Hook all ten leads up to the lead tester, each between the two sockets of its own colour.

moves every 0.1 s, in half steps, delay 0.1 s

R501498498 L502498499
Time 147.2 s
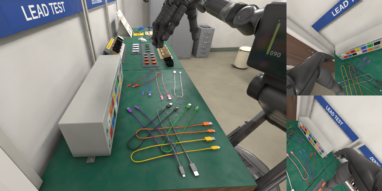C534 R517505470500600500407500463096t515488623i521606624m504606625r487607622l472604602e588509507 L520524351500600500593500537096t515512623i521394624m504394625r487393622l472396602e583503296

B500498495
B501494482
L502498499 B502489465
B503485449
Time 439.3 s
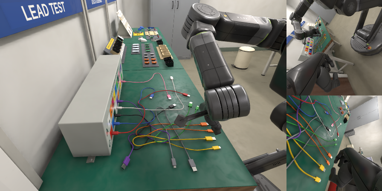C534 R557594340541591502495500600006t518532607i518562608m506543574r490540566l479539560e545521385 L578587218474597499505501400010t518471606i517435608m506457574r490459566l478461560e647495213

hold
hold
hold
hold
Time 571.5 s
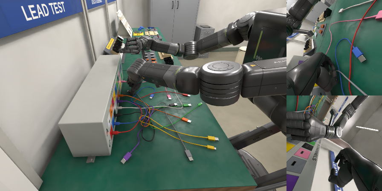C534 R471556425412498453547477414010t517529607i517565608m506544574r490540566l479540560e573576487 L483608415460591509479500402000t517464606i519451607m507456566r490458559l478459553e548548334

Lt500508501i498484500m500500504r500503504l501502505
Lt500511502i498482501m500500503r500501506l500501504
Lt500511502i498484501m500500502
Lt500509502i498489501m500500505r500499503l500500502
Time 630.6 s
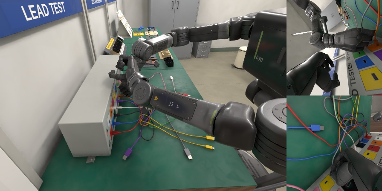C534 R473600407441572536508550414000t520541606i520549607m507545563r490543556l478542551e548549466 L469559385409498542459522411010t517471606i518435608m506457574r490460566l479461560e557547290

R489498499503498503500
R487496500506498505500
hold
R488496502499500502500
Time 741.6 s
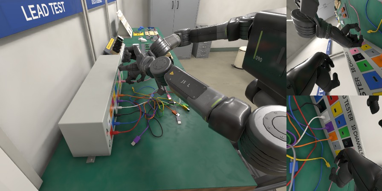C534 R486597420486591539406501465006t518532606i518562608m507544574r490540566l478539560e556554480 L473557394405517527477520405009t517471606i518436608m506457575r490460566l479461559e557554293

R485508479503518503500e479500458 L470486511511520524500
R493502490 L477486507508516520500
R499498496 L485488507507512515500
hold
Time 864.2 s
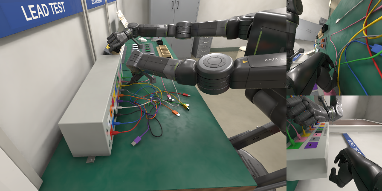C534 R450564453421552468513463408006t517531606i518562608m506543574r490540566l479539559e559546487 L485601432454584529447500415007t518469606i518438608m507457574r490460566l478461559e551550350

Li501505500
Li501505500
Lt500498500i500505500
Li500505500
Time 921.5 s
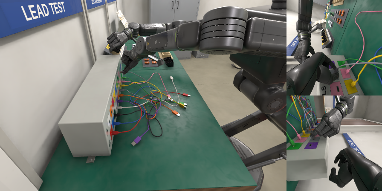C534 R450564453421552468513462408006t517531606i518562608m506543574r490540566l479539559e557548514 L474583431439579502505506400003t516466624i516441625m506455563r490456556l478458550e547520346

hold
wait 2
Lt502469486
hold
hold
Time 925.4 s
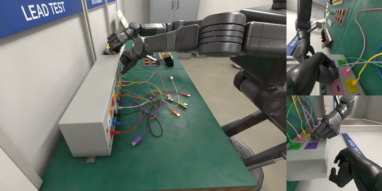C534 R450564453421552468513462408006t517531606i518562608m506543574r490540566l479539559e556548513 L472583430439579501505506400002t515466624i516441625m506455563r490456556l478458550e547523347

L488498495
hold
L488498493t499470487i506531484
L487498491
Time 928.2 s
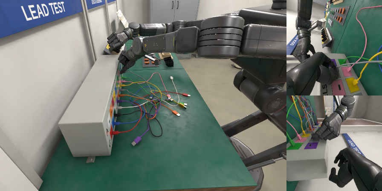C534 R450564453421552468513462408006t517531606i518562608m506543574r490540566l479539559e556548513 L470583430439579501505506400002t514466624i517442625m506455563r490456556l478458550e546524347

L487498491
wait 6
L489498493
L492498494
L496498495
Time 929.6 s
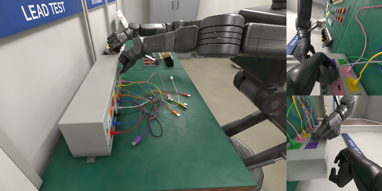C534 R450564453421552468513462408006t517531606i518562608m506543574r490540566l479539559e556548513 L471583430439579501506506400003t513466624i517442625m506455563r490456556l478458550e547523347

Lt501484495i502516494
Lt501500500i500501500
Lt500501500i500499500
Lt499501500i500499500
Lt499502499i500499499
Lt498503500i500498500
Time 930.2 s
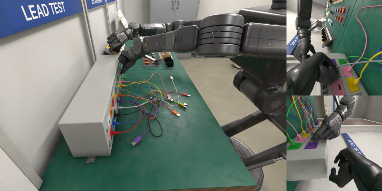C534 R450564453421552468513462408006t517531606i518562608m506543574r490540566l479539559e557548513 L470583430439579501506506400005t514467624i516439626m506455563r490456556l478458550e547523347

Lt498505500i500497500
L501498498t497505500
Lt497506500
Lt497505500
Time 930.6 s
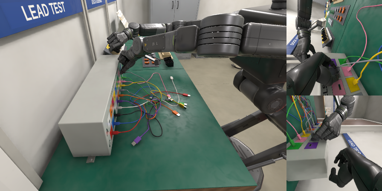C534 R450564453421552468513462408006t517531606i518562608m506543574r490540566l479539559e557548514 L470583430439579501506506400008t515469624i516437626m506455563r490456556l478458550e547523347

Lt496505501
Li500501500
L506498498500502500500
L514498498497502497500t496503500
L522498497496502495500t496502500
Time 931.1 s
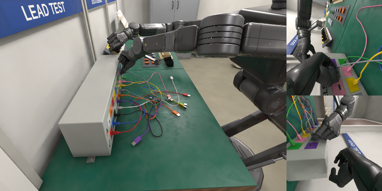C534 R450564453421552468513462408006t517531606i518562608m506543574r490540566l479539559e557548514 L470583430439579501506506400012t514473624i516436626m506455563r490456556l478458550e547523347

L528498502496502493500t499499500m500501502r500501501l500501501
L528498502494502494500t503497500i499500500m500499504r501503503l501503503
L526498503494502494500t504497500i499499500m500500505r501504505l500501504e502488506
L519498501496502495500m500501503r500502506l501501503e502488506
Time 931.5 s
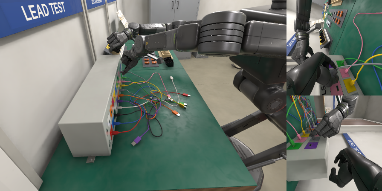C534 R450564453421552468513462408006t517531606i518562608m506543574r490540566l479539559e557548514 L475583430442582499505502400013t511473624i516436626m506455565r490458557l478460552e547522346

L512500498t502498500m500503505l501500505e499498504
L506498498m500502505e499504502
Lm500501504r500500502l500500504
Lm500500502r500500502l500500502
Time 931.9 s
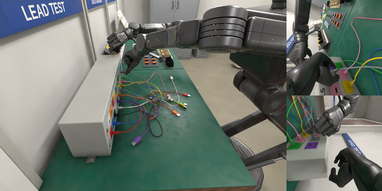C534 R450564453421552468513462408006t517531606i518562608m506543574r490540566l479539559e557548514 L477583430444583498504500400010t514471624i516435626m506457570r490460563l479461557e547520347

Lm500499502r500500502
Lr500500502
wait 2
L505498496t500495500i500507500
L506496494
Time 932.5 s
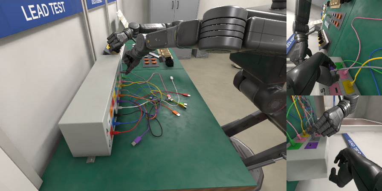C534 R450564453421552468513462408006t517531606i518562608m506543574r490540566l479539559e557548514 L477583431444583498504500400009t515470624i516436626m506457574r490460566l479461559e547520347

L506496494t500495500i500507499
Lt500496500i501507500
Lt501496500i501506500
Lt500496500i501507499
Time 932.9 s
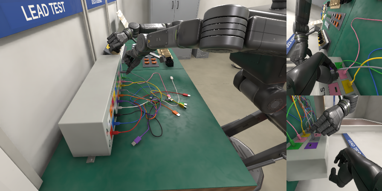C534 R450564453421552468513462408006t517531606i518562608m506543574r490540566l479539559e557548514 L478583430444583498504500400000t515464624i516444626m506457574r490460566l479461559e547519346

Lt500495500i501508498
Lt500495500
L499498498t500494500
L495498497t501487496i503514495
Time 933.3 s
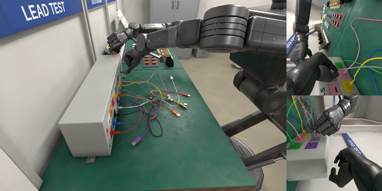C534 R450564453421552468513462408006t517531606i518562608m506543574r490540566l479539559e557548514 L478583430444583498504500400000t515462625i516447626m506457574r490460566l479461559e547519346

L494498500t504466482i507535480m500500497r500500498l500500498
L493500498t508450464i512549460r500500497
Lt509445457i512550452m500500497r500500497l501500497
Lt509447458i513549453m500500497r500500497
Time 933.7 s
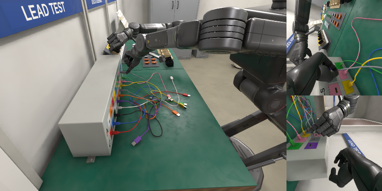C534 R450564453421552468513462408006t517531606i518562608m506543574r490540566l479539559e557548513 L477584430445583498504500400000t515459624i517452625m506457571r490460564l478461557e547520347

L495496497t509447459m500500497r500500497l501499498
Li513551453m500500497r500500497l501499498
Li513551454m500500497r500500497l500500498
Lm500500497l500500498
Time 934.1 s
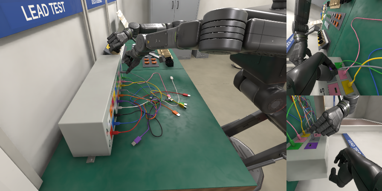C534 R450564453421552468513463408006t517531606i518562608m506543574r490540566l479539559e557548513 L477584430445583498504500400000t515457624i517449625m506456568r490460560l479460555e547521347

Lm500500497r500499497l500500498
Lm500500497l500499498
L493496496i514552454m500499498
L491496497r500499499l500499499
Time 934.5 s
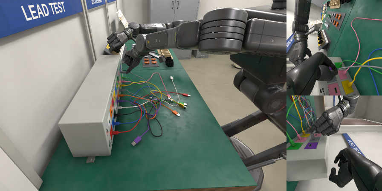C534 R450564453421552468513463408006t517531606i518562608m506543574r490540566l479539559e557548513 L477584430445583498504500400000t515456624i517449625m506456564r490459557l479459552e547521347

L490496495t510450460m500499499l500499499
L489494493r499499499
L487494491r499499499
L488496493i514552454r500498499
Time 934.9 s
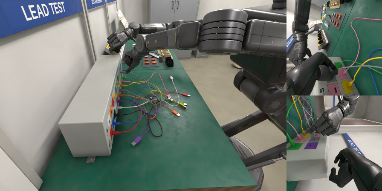C534 R450564453421552468513462408006t517531606i518562608m506543574r490540566l479539559e557548513 L477584430445583498504500400000t515456624i517449625m506455563r490458556l478458551e547521347

L486496496
L487496498r500499500
L485494500
Li513552454
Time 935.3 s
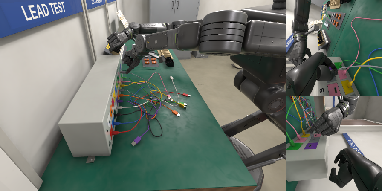C534 R450564453421552468513463408006t517531606i518562608m506543574r490540566l479539559e556548513 L477584430445584498504500400000t515456624i517449625m506455563r490457556l478458551e547522347

L486492496
hold
L486494494
hold
Li513552454
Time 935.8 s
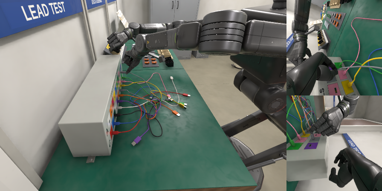C534 R450564453421552468513462408006t517531606i518562608m506543574r490540566l479539559e556548513 L477584430445584498504500400000t515456624i517449625m506455563r490457556l478458551e547522347

L486494494
hold
Li513552453
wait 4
L486492494i513552454
hold
hold
L486492494i513552453
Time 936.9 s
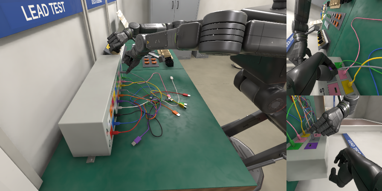C534 R450564453421552468513463408006t517531606i518562608m506543574r490540566l479539559e556548513 L477584430445584498504500400000t515456624i517449625m506455563r490457556l478458551e547522347

L486490494
hold
hold
Li513552454
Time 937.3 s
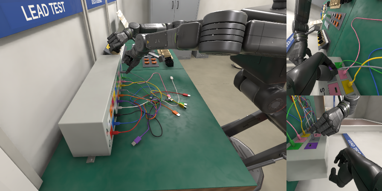C534 R450564453421552468513462408006t517531606i518562608m506543574r490540566l479539559e556548513 L477583430445584498504500400000t515456624i517449625m506455563r490457556l478458551e547522347

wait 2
Li513552453
hold
L484492494
L483492493i513552453
L483494491
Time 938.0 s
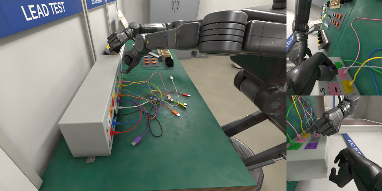C534 R450564453421552468513463408006t517531606i518562608m506543574r490540566l479539559e556548513 L477583430446584498504500400000t516456624i517449625m506455563r490457556l478458551e547522347

hold
L483496493i513552453
L484496494
L482496497
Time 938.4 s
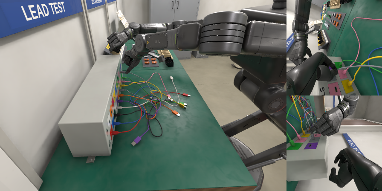C534 R450564453421552468513462408006t517531606i518562608m506543574r490540566l479539559e556548513 L477584430445584498503500400000t516456624i517449625m506455563r490457556l478458551e547522347

L483494499i513552453
L484492501
hold
L483490499i513552453
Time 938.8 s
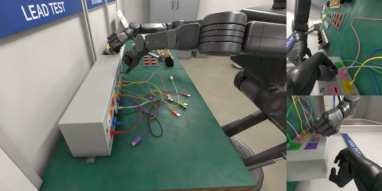C534 R450564453421552468513463408006t517531606i518562608m506543574r490540566l479539559e556548513 L477584430445584498504500400000t515456624i517449625m506455563r490457556l478458551e547522347

L484490494
L483492493
L483492491i513552453
hold
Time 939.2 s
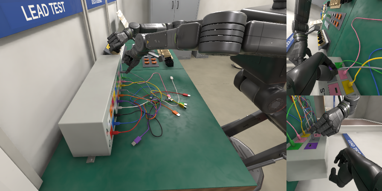C534 R450564453421552468513463408006t517531606i518562608m506543574r490540566l479539559e556548513 L477583430446584498504500400000t516456624i517449625m506455563r490457556l478458551e547522347

hold
Li513552453
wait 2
L484496494i513552453
hold
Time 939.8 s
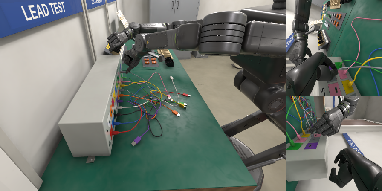C534 R450564453421552468513463408006t517531606i518562608m506543574r490540566l479539559e556548513 L477583430446584498504500400000t516456624i517449625m506455563r490457556l478458551e547522347

L482498497
L487500498i513552453
hold
L489500497
Li513552453
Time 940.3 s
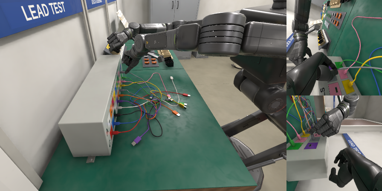C534 R450564453421552468513463408006t517531606i518562608m506543574r490540566l479539559e556548513 L476584430445583498504500400000t515456624i517449625m506455563r490457556l478458551e547523347

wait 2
L488502495i513552453
L486502496
hold
L484502496i513552453
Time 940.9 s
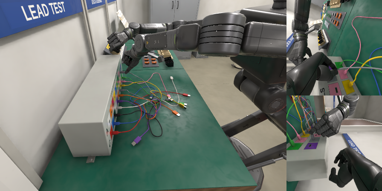C534 R451564453421552468513463408006t517531606i518562608m506543574r490540566l479539559e556548513 L476584431445583498504500400000t515456624i517449625m506455563r490457556l478458551e547523348

hold
hold
L484504494
Li513552454
hold
L484502494
Li513552453
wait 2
L488502495i513552453
L493500496
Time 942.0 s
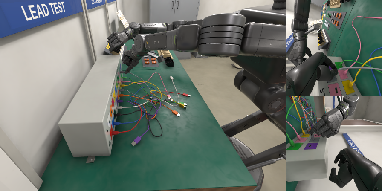C534 R451564453421552468513463408006t517531606i518562608m506543574r490540566l479539559e556548513 L476584431445583498504500400000t515456624i517449625m506455563r490457556l478458551e547523348

L496498495
L499496496i513552453
L499496496
hold
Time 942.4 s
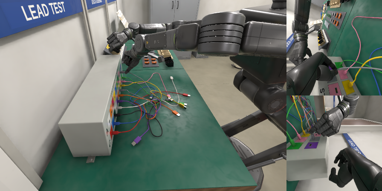C534 R450564453421552468512462408006t517531606i518562608m506543574r490540566l479539559e556548513 L476584431445583498504500400000t515456623i517448625m506455563r490457556l478458551e547522347

hold
Li513552453
Li513552454
Lt508454466i511548462m500500501r500500501l500500501
Lt504474485i506530483m500500502r500501502
Lt501503499i500500498m500501506r500501505l500501504
Lt500514501i498488500m500503509r500502505l501502505
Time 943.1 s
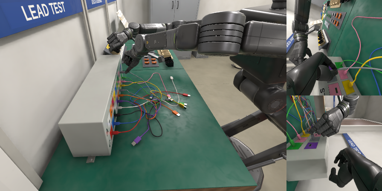C534 R450564453421552468513462408006t517531606i518562608m506543574r490540566l479539559e557548513 L476584431444583498504500400000t514457624i517449625m506455564r490457557l478458552e547522347

Lt501515501i498485500m500501508
Lt500515501i498486500r500500502l500500502
Lt500505501i499496501r500500502l500500502
Lt500500501i500501501m500500501r500500502
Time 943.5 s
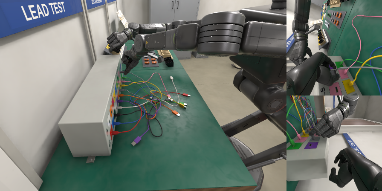C534 R450564453421552468513462408006t517531606i518562608m506543574r490540566l479539559e557548513 L475584430444583498504500400010t515471624i515435625m506457573r490459562l478460556e547522347

Lt500498500r500500502
Lr500500502l500500501
hold
Lt500499500r500501501
L506490498r500501501l501501501
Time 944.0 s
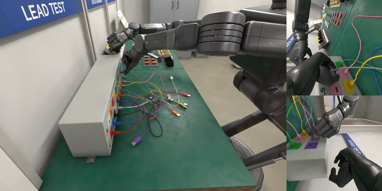C534 R450564453421552468513462408006t517531606i518562608m506543574r490540566l479539559e557548514 L475584430444583498504500400009t515471624i515436626m506457574r490459565l478460559e547522347

L512476498e502478501
L520468496500496500500e508460498
L529468491500492500500e510450497
L539474484500484500500e514444492
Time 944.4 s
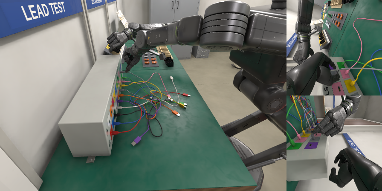C534 R450564453421552468513462408006t517531606i518562608m506543574r490540566l479539559e557548514 L478580430444583497505500400009t515470624i515436626m506457574r490460566l479461559e548518347

L553476476499474498500e517446480
L564478468499466498500e514468469
L567476465501460498500e514476464
L564478464501458498500e512482471
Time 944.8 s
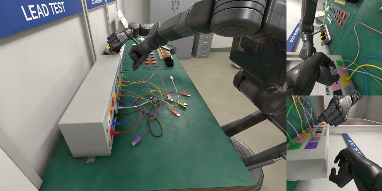C534 R450564453421552468513462408006t517531606i518562608m506543574r490540566l479539559e557548514 L488575425446583487523499403009t515470624i515436626m506457574r490460566l479461559e551507342

L556482464501458498500e510482484
L548494465501460498500e508484491
L542496466502460499500
L540500465502460499500
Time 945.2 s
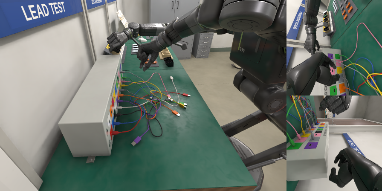C534 R450564453421552468513463408006t517531606i518562608m506543574r490540566l479539559e557548513 L499573418453584474549500413009t515470624i515436626m506457574r490460566l479461559e553504338

L538500466502460499500
L535500464502458499500
L537500464499458498500
L538500466499460498500e503486516
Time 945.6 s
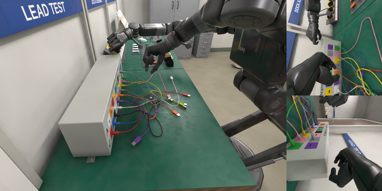C534 R450564453421552468513463408006t517531606i518562608m506543574r490540566l479539559e557548513 L506573410462585463572501430009t515470624i515436626m506457574r490460566l479461559e554502338

L538500466500460500500e503486516
L538502466502460499500e502490512
L537500464501460498500
L537500464501460498500
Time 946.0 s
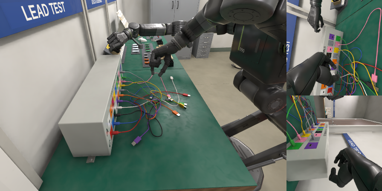C534 R450564453421552468513462408006t517531606i518562608m506543574r490540566l479539559e557548514 L514574403474585455588501452009t515470624i515436626m506457574r490460566l479461559e554500340

L537502464499460498500
L538502466500460500500
L538502466500460500500
L536502466502460499500e498500509
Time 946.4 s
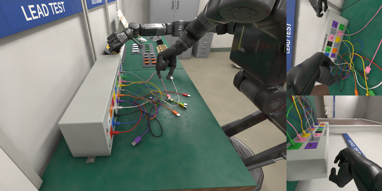C534 R450564453421552468513462408006t517531606i518562608m506543574r490540566l479539559e557548513 L521574396488586450598501478009t515470624i515436626m506457574r490460566l479461559e554499342

L534504467501460498500e498500509
L531508472501462498500e500494515
L528514477500464500500e498498520
L525520480500466500500e494508523
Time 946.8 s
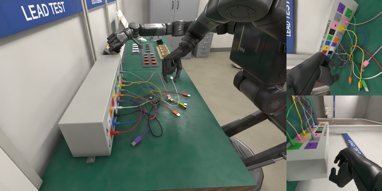C534 R450564453421552468513463408006t517531606i518562608m506543574r490540566l479539559e557548513 L528576390503587450600500505009t515470624i515436626m506457574r490460566l479461559e554499344

L524524482500466500500
L522526483500466500500
L523526485500468500500
L523528485499468498500
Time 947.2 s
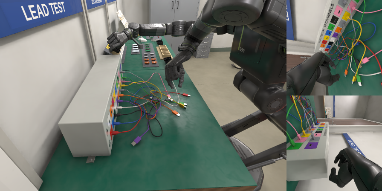C534 R450564453421552468513462408006t517531606i518562608m506543574r490540566l479539559e557548513 L533581387514587452596500528009t515470624i515436626m506457574r490460566l479461559e553501347

L523528485500466500500
L523530485500466500500
L521528485500468500500
L519524488500472500500
